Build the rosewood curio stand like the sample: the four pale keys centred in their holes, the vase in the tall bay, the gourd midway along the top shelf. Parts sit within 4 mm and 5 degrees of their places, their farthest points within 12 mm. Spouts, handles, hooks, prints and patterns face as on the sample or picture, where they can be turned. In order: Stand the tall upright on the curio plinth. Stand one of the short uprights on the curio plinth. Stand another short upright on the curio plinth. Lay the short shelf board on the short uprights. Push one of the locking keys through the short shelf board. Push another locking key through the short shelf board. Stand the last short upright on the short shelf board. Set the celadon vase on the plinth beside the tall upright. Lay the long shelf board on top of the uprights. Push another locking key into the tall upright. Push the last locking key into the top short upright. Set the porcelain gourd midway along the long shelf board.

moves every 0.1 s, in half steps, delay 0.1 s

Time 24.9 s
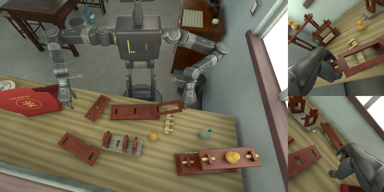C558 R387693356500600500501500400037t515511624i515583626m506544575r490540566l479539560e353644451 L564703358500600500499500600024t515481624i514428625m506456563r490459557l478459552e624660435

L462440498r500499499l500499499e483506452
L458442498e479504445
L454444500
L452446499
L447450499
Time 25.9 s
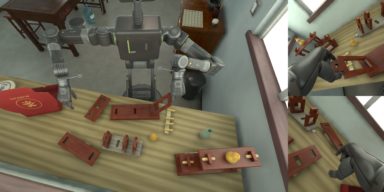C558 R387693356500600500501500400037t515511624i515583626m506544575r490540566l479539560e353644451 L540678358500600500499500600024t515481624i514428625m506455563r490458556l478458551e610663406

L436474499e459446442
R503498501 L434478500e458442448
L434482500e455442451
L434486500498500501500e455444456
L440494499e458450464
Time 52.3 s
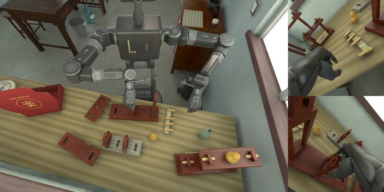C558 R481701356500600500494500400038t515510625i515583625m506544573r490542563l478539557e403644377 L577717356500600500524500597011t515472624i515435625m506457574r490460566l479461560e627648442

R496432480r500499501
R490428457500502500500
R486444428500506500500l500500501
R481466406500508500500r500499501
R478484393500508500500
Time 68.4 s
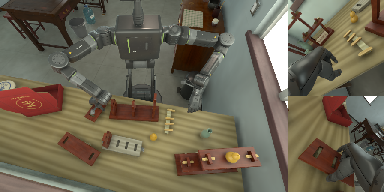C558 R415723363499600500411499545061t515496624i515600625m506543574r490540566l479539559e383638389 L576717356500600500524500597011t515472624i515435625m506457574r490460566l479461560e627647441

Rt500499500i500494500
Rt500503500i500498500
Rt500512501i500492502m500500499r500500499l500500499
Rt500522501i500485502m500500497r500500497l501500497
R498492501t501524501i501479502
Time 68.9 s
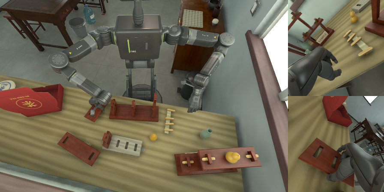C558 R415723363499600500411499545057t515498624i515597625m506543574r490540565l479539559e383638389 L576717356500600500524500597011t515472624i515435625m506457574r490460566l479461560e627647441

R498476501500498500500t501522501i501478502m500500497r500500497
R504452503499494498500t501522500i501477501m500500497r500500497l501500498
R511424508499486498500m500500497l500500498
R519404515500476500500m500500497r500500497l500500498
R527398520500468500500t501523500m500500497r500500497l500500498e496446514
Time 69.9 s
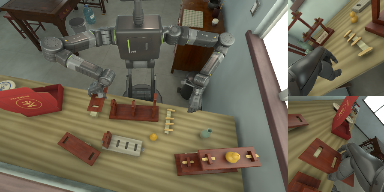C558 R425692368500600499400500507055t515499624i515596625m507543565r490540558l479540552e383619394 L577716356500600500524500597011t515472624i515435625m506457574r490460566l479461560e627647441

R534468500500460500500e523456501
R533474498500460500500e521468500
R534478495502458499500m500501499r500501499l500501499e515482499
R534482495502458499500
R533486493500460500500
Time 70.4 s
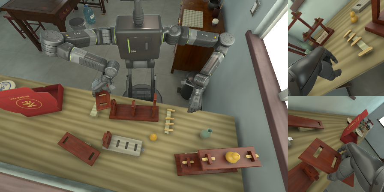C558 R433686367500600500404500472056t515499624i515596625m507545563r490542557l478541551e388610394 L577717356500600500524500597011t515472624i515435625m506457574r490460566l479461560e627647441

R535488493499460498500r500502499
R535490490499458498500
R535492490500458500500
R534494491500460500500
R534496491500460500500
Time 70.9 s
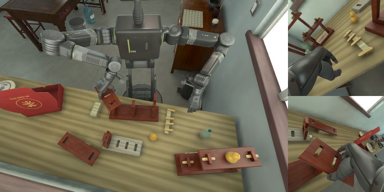C558 R442684365500600500420500441056t515499624i515596625m507545562r490543556l478542551e390609393 L577717357500600500524500597011t515472624i515435625m506457574r490460566l479461560e627647441

R533498489499458498500
R534498488499458498500
R533500489499460498500
R534500488500460500500
R533502489500458500500
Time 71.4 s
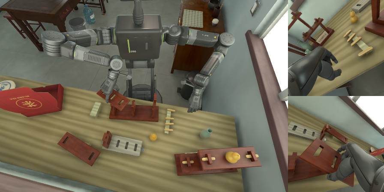C558 R451684362500600500445500417056t515499624i515596625m507545562r490543556l478542551e391609392 L577717357500600500524500597011t515472624i515435625m506457574r490460566l479461560e627647441

R534504488499458498500
R533506489499458498500
R533508489499460498500
R533512489499462498500
R529520491499464498500
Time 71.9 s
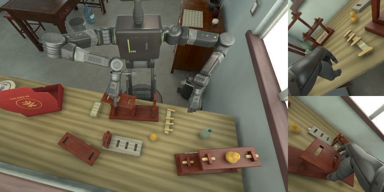C558 R460686359500600500477500403056t515499624i515596625m507545562r490543556l478542551e391611391 L577717356500600500524500597011t515472624i515435625m506457574r490460566l479461560e627647441

R519528494500474500500
R510530497500484500500
R504518498
hold
R498498501
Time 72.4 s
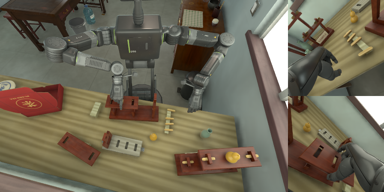C558 R464691358500600500493500400056t515499624i515596625m507545562r490543556l478542551e391616389 L577717356500600500524500597011t515472624i515435625m506457574r490460566l479461560e627647441

hold
hold
hold
R496498502
R496502502
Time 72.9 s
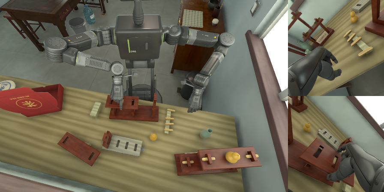C558 R464692358500600500493500400056t515499624i515596625m507545562r490543556l478542551e391616389 L577717356500600500524500597011t515472624i515435625m506457574r490460566l479461560e627647441

R494506501
R496508500
R496508500t499523500
hold
R496504500
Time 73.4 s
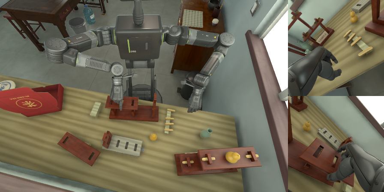C558 R464694358500600500493500400056t515499624i515596625m507545562r490543556l478542551e391617388 L577717356500600500524500597011t515472624i515435625m506457574r490460566l479461560e627647441

hold
R498504501
R501504502
R502504504
R499504503t501523500
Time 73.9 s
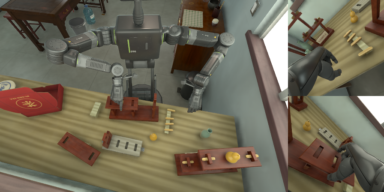C558 R464695358501600500493500400056t514499624i515596625m507545562r490543556l478542551e391618388 L577717357500600500524500597011t515472624i515435625m506457574r490460566l479461560e627647441

R499504503
R496504502
R496504500
R496506500
R497508499
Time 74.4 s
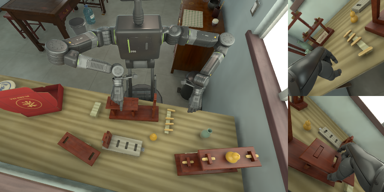C558 R464696358500600500493500400056t514500624i515597625m507545562r490543556l478542551e391618387 L577717356500600500524500597011t515472624i515435625m506457574r490460566l479461560e627647441

R498510501
R498510501
R498510501
R498510501
R498510501t502523500
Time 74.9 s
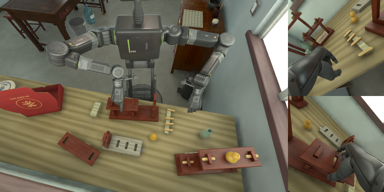C558 R464699358501600500493500400056t514499624i515596625m507545562r490543556l478542551e391620387 L577717356500600500524500597011t515472624i515435625m506457574r490460566l479461560e627647441

R498510501
R498508501
R498506501
R498508501
R498508501
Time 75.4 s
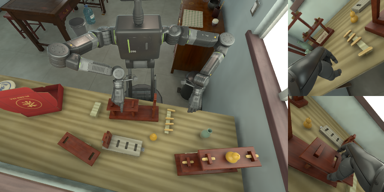C558 R464702358500600500493500400056t515499624i515596625m507545562r490543556l478542551e392622386 L577717357500600500524500597011t515472624i515435625m506457574r490460566l479461560e627647441

R498506501
R498508501
R498510501
R498512501500500500500
hold
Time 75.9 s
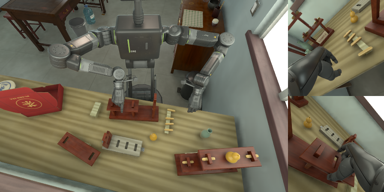C558 R464703358501600499493499400056t515499624i515596625m507545562r490543556l478542551e392623385 L577717357500600500524500597011t515472624i515435625m506457574r490460566l479461560e627647441

hold
R496504502
R496500502
R496498502
R496496502
hold
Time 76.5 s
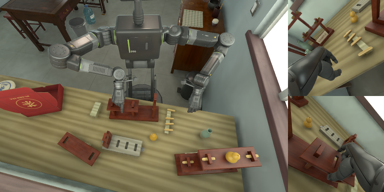C558 R464703358500600499493499400056t515499624i515596625m507545562r490543556l478542551e392623385 L577717356500600500524500597011t515472624i515435625m506457574r490460566l479461560e627647441

hold
R498496501
hold
R498498501t500515501i501485502
Rt500503501i500497501
Rt500499500i500501500
Rt500499500i500501500
Rt500498500i500501500
Rt500498500i500502500
Rt500493499i500506499m500499503r500499502l500499501
Rt500492499i500506499m500499506r500496504l501497503
Rm500500507r500499505l500499504
Rm500500506r500497505l500499503
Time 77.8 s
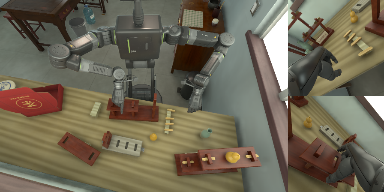C558 R464703358500600499493499400068t515491624i515605624m507544565r490542557l478541552e392623385 L577717356500600500524500597011t515472624i515435625m506457574r490460566l479461560e627647441

Rm500500506r500500506l500501504
Ri500501500l501499505
R497492499 L492496502
R496476502m500500501r500500502 L474494503
R488458502e485470519 L453494505
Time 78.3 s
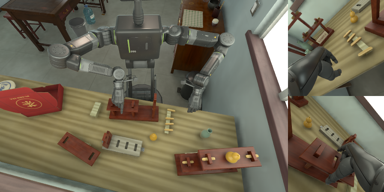C558 R464702358500600499493499400071t515488623i515604624m506544573r490541565l479539559e392623385 L576717357500600500524500597011t515472624i515435625m506457574r490460566l479461560e627647441

R459446504e453466544 L429494507
R426448506e424476569 L415498507
R402460508m500500501e405496588 L409506509
R390476507e400516600 L420516507
R388486508e405530609 L447526506
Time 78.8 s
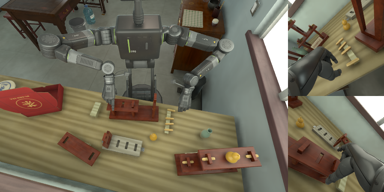C558 R449691359501600499493499400071t515488623i515605624m506544574r490540566l479539559e379618398 L558717358500600500524500597011t515472624i515435625m506457574r490460566l479461560e625650431

R388490508e410554615 L472526504
R388492508e422568620 L490518503
R386490508e436566624 L498506501497500499500
R386490508
R387490509
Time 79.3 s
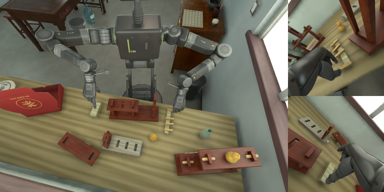C558 R422689360501600499493499400071t515488623i515605624m506544574r490540566l479539559e358630426 L553722359500600499524501597011t515472624i515435625m506457574r490460566l479461560e622654426

R386494508 L500498500
R387498507
R389504506
R401512506e502550567
R428522505
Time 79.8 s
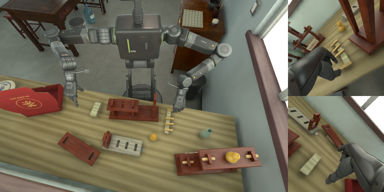C558 R394689362501600499493499400071t515488623i515605624m506544574r490540566l479539559e353645452 L553721359500600499524501597011t515472624i515435625m506457574r490460566l479461560e622654426

R458528502499500503500
R482518501
hold
hold
hold
hold
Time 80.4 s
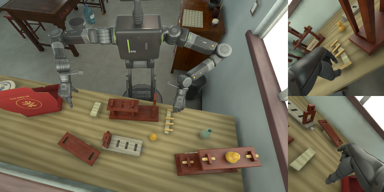C558 R386693363500600499493499400071t515488623i515605624m506544574r490540566l479539559e354650459 L553721359500600499524501597011t515472624i515435625m506457574r490460566l479461560e622654426

L502500499
R504498498 L504502498
hold
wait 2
L502514499503500501500
L502530499
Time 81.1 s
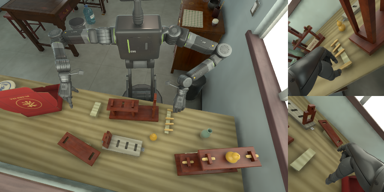C558 R386693363500600499493499400071t515488623i515605624m506544574r490540566l479539559e353650459 L553722358500600499524501597011t515472624i515435625m506457574r490460566l479461560e622655426

R501500497 L502536499
L502528499
L502516499
hold
hold
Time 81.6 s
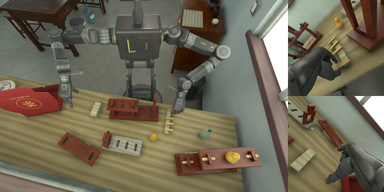C558 R386693363500600499493499400071t515488623i515605624m506544574r490540566l479539559e353650458 L553728358500600500524500597011t515472624i515435625m506457574r490460566l479461560e622657425

hold
Lt500495500i500503500
hold
hold
Lt500496500i500503500
Lt500497500i500503500
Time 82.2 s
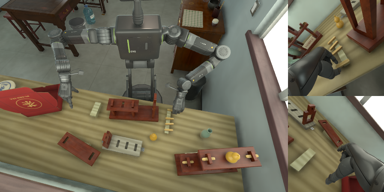C558 R386693363500600499493499400071t515488623i515605624m506544574r490540566l479539559e353650458 L553728358500600500524500597005t515467624i516437625m506457574r490460566l479461560e622657425

Lt500497500i500503500
Lt500497500i500504500
Lt500496500
Lt500498499i500502499r500500499
Lt501494498i501506498m500500498r500500498l500500498
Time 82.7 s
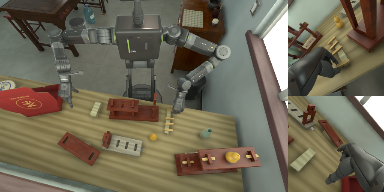C558 R386693363500600499493499400071t515488623i515605624m506544574r490540566l479539559e353650458 L553728358500600500524500597001t515464625i516440626m506457574r490460566l479461560e622657425

Lt501491497i502509497m500500497r500500497l501500497
Lm500500497r500500497
L500490500m500500497r500500497l501499497
L500472500t501491497m500500497r500500497
L496448500m500500497r500500497l500500498
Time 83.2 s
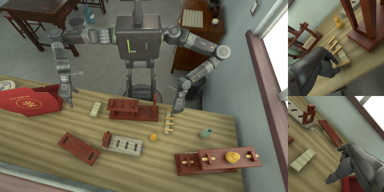C558 R386693363500600499493499400071t515488623i515605624m506544574r490540566l479539559e353650458 L553727359500600500524500597000t515464624i517441625m506456570r490460562l479460556e622657425

L490424503m500500497r500500497l500500498
L481404506500498500500
L475394509i501509497m500500497r499500497l500499498e501464490
L470392512
L467390511500498500500
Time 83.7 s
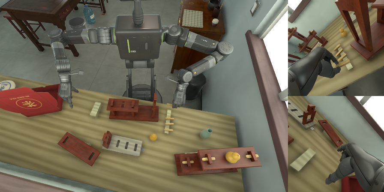C558 R386693363500600499493499400071t515488623i515605624m506544574r490540566l479539559e353650458 L549706360500600500523500597000t515463624i516441625m507456566r490460558l479460553e623651425

L466392512m500499498r500499499l500499498
L466390512
L465392515503498501500
L465392515m500499499r500499499e479454457
L461394512500498500500e468448449
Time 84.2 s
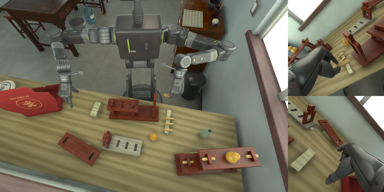C558 R386693363500600499493499400071t515488623i515605624m506544574r490540566l479539559e353650458 L540680363500600500521500598000t515463624i516441625m507455564r490459557l478459551e620643418

L453398510500498500500e462444443
L435414506500496500500r500498499
L414440501500496500500
L400474496500494500500
L395508491500494500500
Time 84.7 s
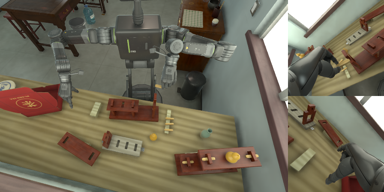C558 R386693363500600499493499400071t515488623i515605624m506544574r490540566l479539559e353650458 L525660365500600500519500598000t515463624i516441625m507455563r490457556l478459551e608631402

L398534488500494500500
L401548486501494502500
L404554486501494502500e401510440
L404556486e402510449
L404554486498496501500
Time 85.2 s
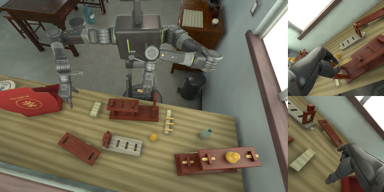C558 R386693362500600499493499400071t515488623i515605624m506544574r490540566l479539559e353650458 L499669362500600501513499599000t515463624i516441625m507455563r490457556l478459551e584629383

L404556486498494501500
L404556486500494500500
L406558485500494500500
L413562486
L424566489498496501500
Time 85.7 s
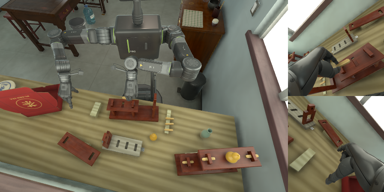C558 R386693362500600499493499400071t515488623i515605624m506544574r490540566l479539559e353650458 L475683358501600501509499600000t515463624i516441625m507455563r490457556l478459551e559635374

L443564492e436532496
L468554495499498503500e459526500
L487536498
L498516501
hold
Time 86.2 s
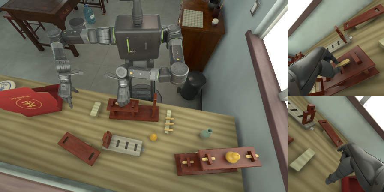C558 R386693362500600499493499400071t515488623i515605624m506544574r490540566l479539559e353649458 L464697357500600500507500600000t515463624i516441625m507455563r490457556l478459551e546642372

hold
R501498502 L503498501
hold
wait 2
L504498500
hold
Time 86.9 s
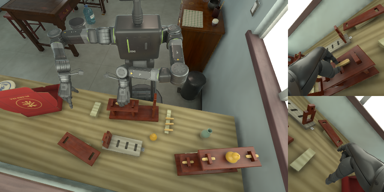C558 R386693363500600499493499400071t515488623i515605624m506544574r490540566l479539559e353649458 L464697357500600500507500600000t515463624i516441625m507455563r490457556l478459551e546643372

hold
hold
Rt500505501i500491501 L502498504499498498500
Rt500510501i500485501 L500500504499494498500
Rt500511501i500485501 L498502505501490497500t502492498
Rt500513500i500488500 L498504505501490497500
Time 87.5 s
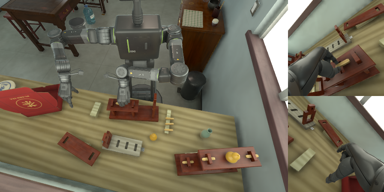C558 R386693363500600499493499400062t515493624i515596625m506544574r490540566l479539559e353649458 L465697357500600500505500600000t515463624i516441625m507455563r490457556l478459551e545643372

Rt500512500i500494500 L498504505499492498500
Rt500507500i500499500 L497502504
Rt500506500i500493500m500500499r500500499 L494500501
Rt500502500i500498500m500499500r499500500 L494498501
Rt500504500i500496500r500500499 L494498501
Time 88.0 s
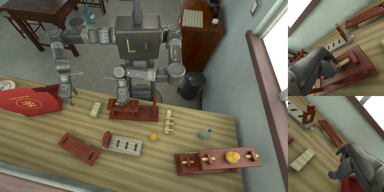C558 R386693363500600499493499400042t515508624i515585625m506544574r490540566l479539559e353649458 L463698358502600500500500600001t516463624i516441625m507455563r490457556l478459551e542644372

Rt500501500i500502500r500500501 L494498501
L496498500
hold
hold
hold
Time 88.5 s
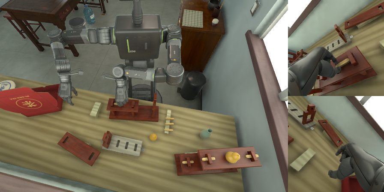C558 R386693363500600499493499400038t515510624i515583625m506543574r490540566l479539559e353649458 L462698358502600500500500600001t516463624i516441625m507455563r490457556l478459551e540644373

Rr500500499
hold
hold
R504496503
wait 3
L501498502
L499498503
L495498503
L495498503
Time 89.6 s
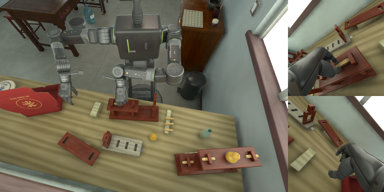C558 R386693363500600499493499400038t515510624i515583625m506543574r490540566l479539559e353649458 L462698358502600500500500600001t516463624i516441625m507455563r490457556l478459551e540644373

L494498501
L494498501
L494498501
L494500501
L492500502
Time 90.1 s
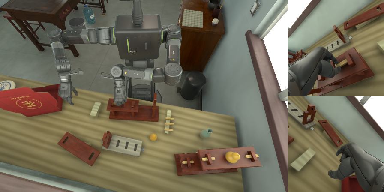C558 R386693363500600499493499400038t515510624i515583625m506543574r490540566l479539559e353649458 L459698358502600500500500600001t516463624i516441625m507455563r490457556l478459551e538644373

L489498501
L489498501
L491498500
L492498502
L492498502
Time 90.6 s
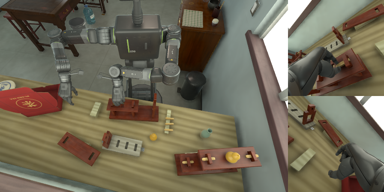C558 R386693363500600499493499400038t515510624i515583625m506543574r490540566l479539559e353649458 L457698358502600500500500600001t516464624i516441625m507455563r490457556l478459551e535644373

L490498503
L489498501t500491497
L489498501
L491498500
L492498502
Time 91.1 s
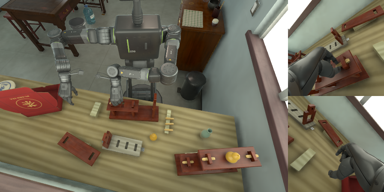C558 R386693363500600499493499400038t515510624i515583625m506543574r490540566l479539559e353649458 L454698359502600500500500600000t516463624i516441625m507455563r490457556l478459551e533644374

L492498502
L492498502
L494498501
hold
hold
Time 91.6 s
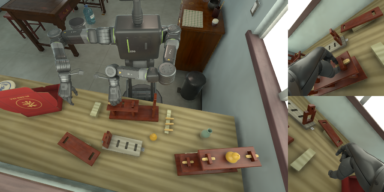C558 R386693363500600499493499400038t515510624i515583625m506543574r490540566l479539559e353649458 L452698359502600500500500600000t516463624i516441625m507455563r490457556l478459551e530645374

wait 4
L501498502
hold
hold
Lt500496499i500505499
Lt500501500i500501500
